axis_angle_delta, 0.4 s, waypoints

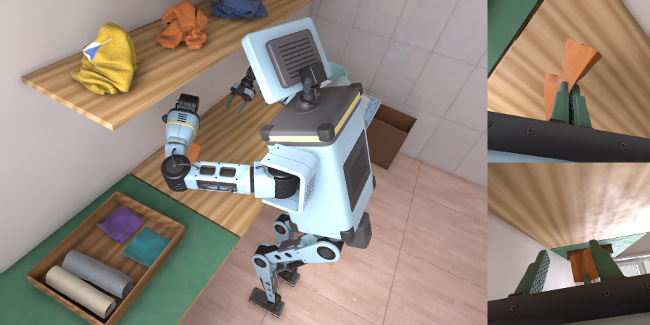R 543 -253 165, 7 74 -67, -100 5 -5, 58. L 543 128 201, 10 -1 -100, 48 -88 5, 3. Base. Camera -134 970 1149, 31 -65 -69, -85 -51 10

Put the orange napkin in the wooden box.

right position: -3.3 -0.2 1.0; rotation: -0.96 -0.28 -0.06 10.0; gripper: 6.5
left position: 1.0 7.1 0.4; rotation: -0.11 -0.13 0.99 11.4; gripper: 0.4
base: 0.0 0.0 0.0
